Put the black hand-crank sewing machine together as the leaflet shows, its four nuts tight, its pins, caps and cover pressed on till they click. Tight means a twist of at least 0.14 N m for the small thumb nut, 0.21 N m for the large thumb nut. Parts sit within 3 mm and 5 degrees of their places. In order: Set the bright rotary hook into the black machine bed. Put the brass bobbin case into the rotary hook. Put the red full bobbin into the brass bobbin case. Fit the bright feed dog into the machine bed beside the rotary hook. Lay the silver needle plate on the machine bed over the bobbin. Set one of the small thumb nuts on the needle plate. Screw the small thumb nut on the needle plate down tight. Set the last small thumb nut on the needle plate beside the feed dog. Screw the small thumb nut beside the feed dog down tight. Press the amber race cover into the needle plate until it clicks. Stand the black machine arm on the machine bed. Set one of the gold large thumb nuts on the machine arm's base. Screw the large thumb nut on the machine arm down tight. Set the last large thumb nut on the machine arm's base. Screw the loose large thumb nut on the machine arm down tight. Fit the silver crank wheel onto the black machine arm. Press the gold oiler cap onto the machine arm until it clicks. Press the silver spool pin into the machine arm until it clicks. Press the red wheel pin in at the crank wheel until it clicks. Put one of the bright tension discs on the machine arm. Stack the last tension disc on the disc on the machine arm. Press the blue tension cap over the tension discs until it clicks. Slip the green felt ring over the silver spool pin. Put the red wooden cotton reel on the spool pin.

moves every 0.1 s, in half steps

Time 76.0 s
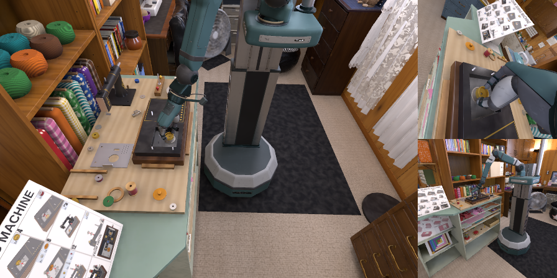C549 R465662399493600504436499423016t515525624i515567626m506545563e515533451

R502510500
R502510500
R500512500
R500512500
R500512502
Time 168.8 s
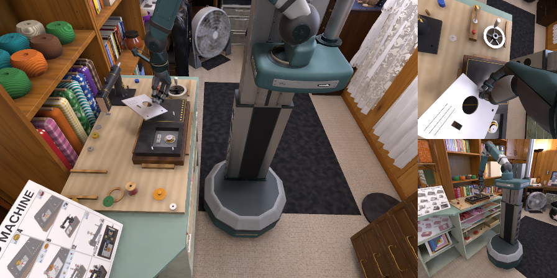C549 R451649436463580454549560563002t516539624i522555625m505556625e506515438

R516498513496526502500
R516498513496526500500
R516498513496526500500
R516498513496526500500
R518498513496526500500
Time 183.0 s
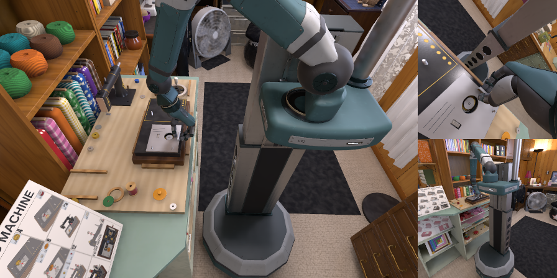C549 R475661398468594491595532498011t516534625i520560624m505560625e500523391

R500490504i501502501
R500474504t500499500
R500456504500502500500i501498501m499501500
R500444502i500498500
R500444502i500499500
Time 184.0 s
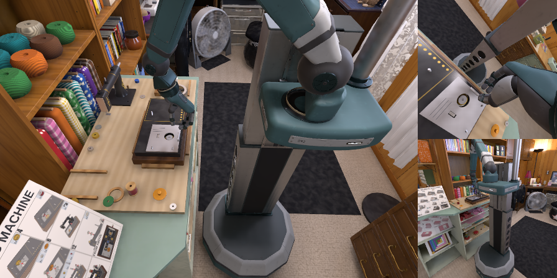C549 R475645398468594491595532497013t515533625i521561625m504561625e509512389

hold
hold
Rt500495501i500507502m500497498
Rt500482502i499522503m500486485
Rt500466501i496536501m501480466
Rt500462498i495537497m502486456
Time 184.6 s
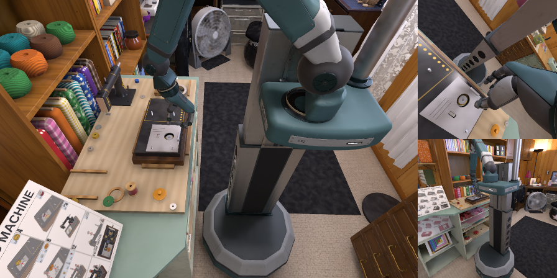C549 R475645398468594491595532497031t515518627i520581629m505547610e509512389

Rt500470496i495525495m502496465
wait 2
Rm500501498
hold
Rt501501501i500498501
R500504500500496502500t501518502i500487501
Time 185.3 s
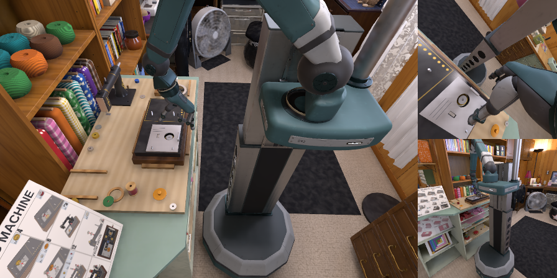C549 R475645398468594491595532497071t515488623i515604624m506544574e509512389

R500504496498492504500i500488501
R500506492496484508500t500514501i500488500
R500508488496478510500t500509500i500489500
R502510486494474510500t500511500i500488500
R501510482494470510500t500512500i500488500
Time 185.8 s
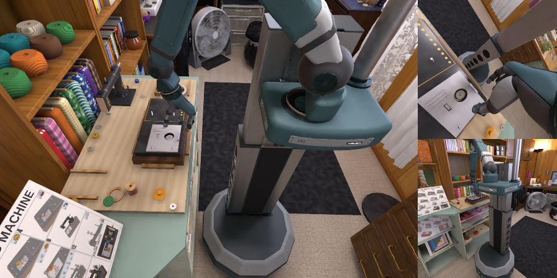C549 R475647395464592484592538511040t516509625i515584626m506544574e510511388

R499510480494468512500t500510500i500489500
R499510480494466512500t500508500i500495500
R499512480496466512500t500501500i500495500
R499512480496466512500t500503500i500497500
R499512478496466512500t500503499i500496499
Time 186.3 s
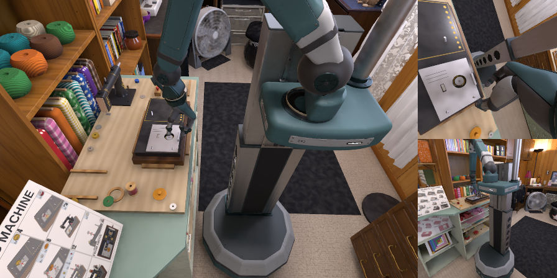C549 R475649389462587470582547533025t516519625i515574626m506544574e510510385

R497510478496466512500t500512498i501488498m500500497
R499510478496466512500t500502500i500499500m499500500
R497510480496466512500
R497512478498466512500i499506501m500500502
R497512478498466510500
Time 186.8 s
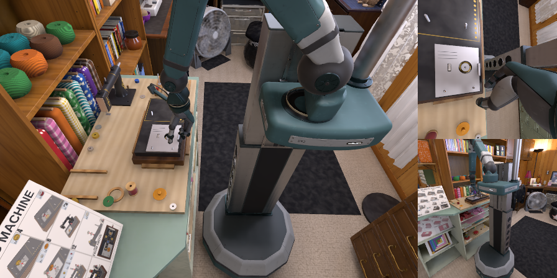C549 R474651383464583457562555555018t515523625i516570625m506544574e510510383

R499510478498466510500
R497510480498466510500
R497510480498466512500
R497510480498466512500
R497510480500466510500
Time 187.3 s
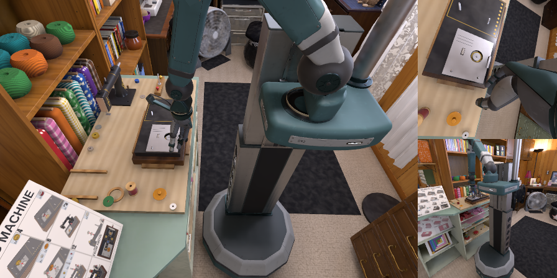C549 R474653376473580447534560573021t515522625i515572625m506544575e508510380

R497510480500466510500
R497510482500466510500
R499510484500466510500
R499510484500466510500
R498510486500466510500
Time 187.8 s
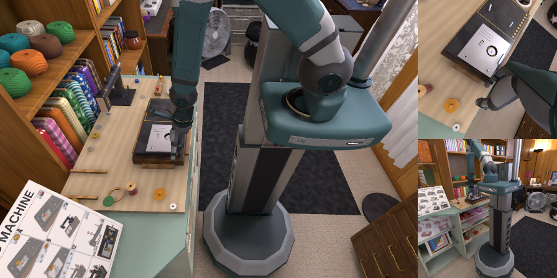C549 R474655370483580442508560580021t515522625i515572625m506544575e507512377

R498510486502466510500
R498510488502466512500
R500508488502466512500
R500508488502466510500
R498508490502466510500
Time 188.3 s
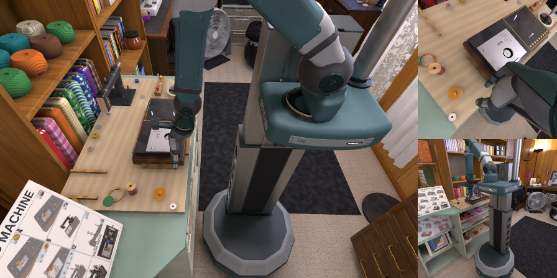C549 R474657364493581442477555580021t515522625i515572625m506544575e505513373

R498510490504464510500
R498510490504464510500
R498508492504466510500
R498508492504466510500
R500508494504466510500
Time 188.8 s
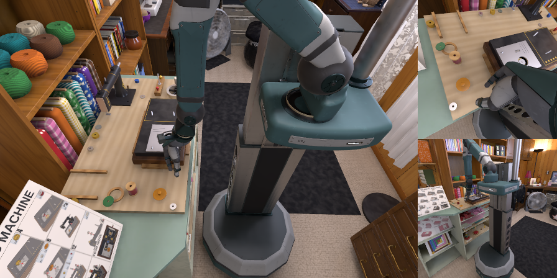C549 R473659358504585447449547572021t515522625i515572625m506544575e503515369

R500510494504466510500
R498510494506466510500
R498508492506466510500
R498508492506466510500
R498508494506468512500
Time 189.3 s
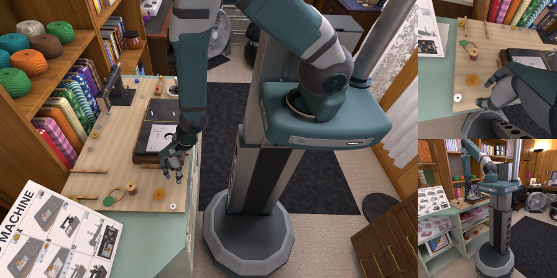C549 R474662351512589457424536553021t515522625i515572625m506544575e501518365

R498508494506466512500
R498508496508466512500
R498508494508466512500
R498508494508468510500
R498508494508468510500
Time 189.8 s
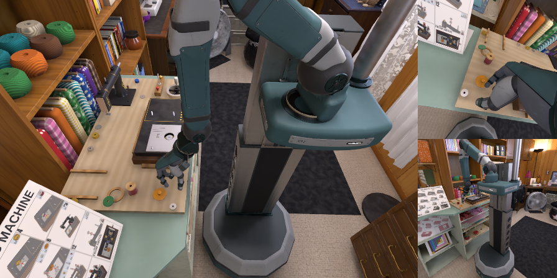C549 R474663346514594468409525533021t515522625i515572625m506544575e500520360

R496508494508468512500
R496510496508468514500
R498510496508468512500
R498510494510468512500
R496510494510468514500
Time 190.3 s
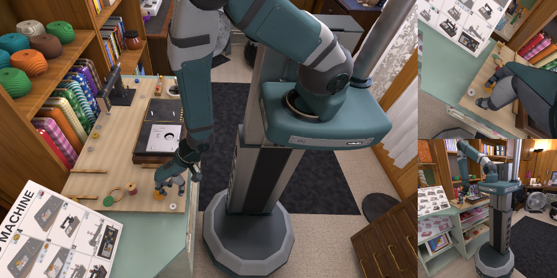C549 R473666340511598483401511504021t515522625i515572625m506544575e498523355

R498510494510468514500
R498512494510468512500
R498512496510470512500
R498514498508474512500
R496514502506478510500
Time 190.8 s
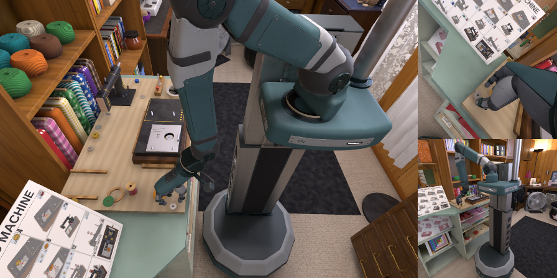C549 R473668334502600495402501478021t515522625i515572625m506544575e497528349

R496516506504484508500
R496518510502490504500
R494514514500494502500
hold
hold
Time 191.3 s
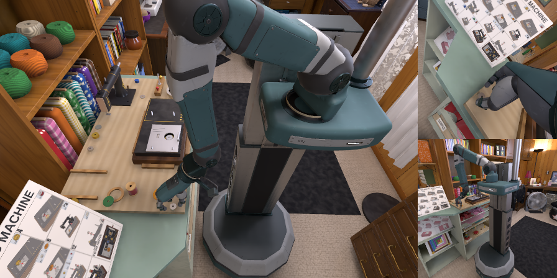C549 R473672332498600499405498470021t515522625i515572625m506544575e496532347

hold
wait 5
R495510526500500500500
R495518530
R495522528
R495522524
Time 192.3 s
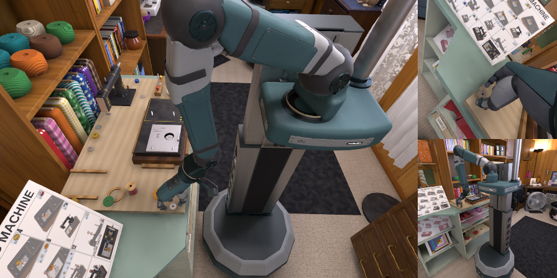C549 R473674334498600499404498471021t515522625i515572625m506544575e494534347

hold
hold
hold
Rt500508500i500495500
hold
Ri500495500
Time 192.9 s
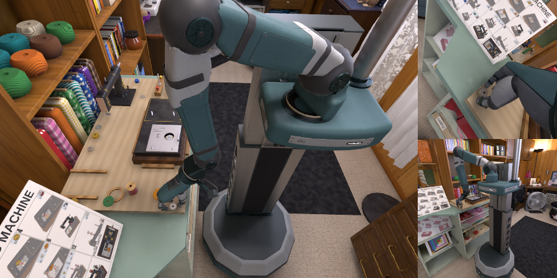C549 R473676334498600499404498471014t515527625i515569625m506544575e493536347

Rt500506500i500495500
R495502520t500506500i500495500
Ri500495500
Rt500502499i500499500
Rt500507497i501494498m500500499
